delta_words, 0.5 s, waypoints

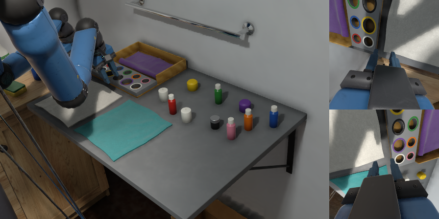R -296 748 1340, 16 97 16, 71 -23 67, 35. L -429 748 1476, 17 97 16, -70 23 -67, 35. Base. Camera 846, -7 57 82, 99 12 0

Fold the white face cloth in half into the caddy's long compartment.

R left 71 down 38 near 57 tipnear 8 tipleft 8 L left 73 down 38 near 58 tipnear 8 tipleft 8 B500500500
